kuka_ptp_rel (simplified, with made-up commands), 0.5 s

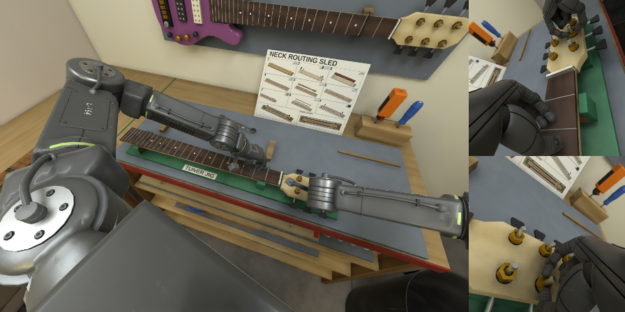R joints 86 17 -119 107 39 -75 116, 478 -21 62, 0 1 -100, 99 -14 0, 6, tips 10 26 91, 18 50 93, 6 38 53, -8 36 47, -18 36 42. L joints 91 61 -122 118 52 -29 34, 452 182 82, 0 1 -100, -73 69 1, 19, tips 12 -24 105, 18 -54 105, 3 -56 105, -10 -56 102, -23 -58 92. Torso joints 853. Base. Head 33 52. Camera 113 42 617, 51 34 -79, 55 -84 0

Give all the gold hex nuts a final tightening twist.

R: PTP_REL {A1 4.68, A2 -0.53, A3 -1.34, A4 2.04, A5 3.65, A6 0.61, A7 1.17}
R: GRIP(13.9)
R: SET_thumb({thumb_x -2.3, thumb_y -11.4, thumb_z 2.6})
R: SET_index({index_x -1.2, index_y 12.6, index_z 2.8})
R: SET_middle({middle_x 0.0, middle_y -0.5, middle_z 2.0})
R: SET_ring({ring_x 0.0, ring_y -0.1, ring_z 1.5})
R: SET_little({little_x -0.3, little_y 0.0, little_z 1.1})
L: PTP_REL {A1 0.35, A2 0.08, A3 -0.05, A4 0.20, A5 0.39, A6 -0.17, A7 -0.20}
L: GRIP(19.7)
L: SET_index({index_x -0.1, index_y -1.1, index_z -0.4})
SET_torso({t1 -2.0})
